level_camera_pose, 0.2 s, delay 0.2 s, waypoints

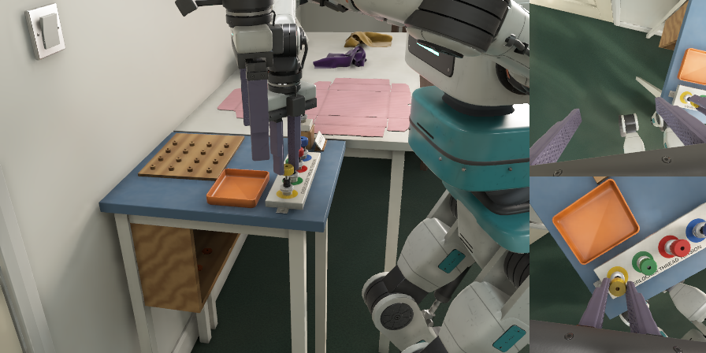R 24 478 1003, 0 100 0, 80 0 60, 28. L -27 303 754, 0 100 0, -12 0 99, 128. Base. Camera 561, -2 45 89, 100 4 0
R506620501500600500580500560028 L493576438500600500488500599128 B500500500

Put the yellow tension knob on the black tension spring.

R506621501500600500580500560021
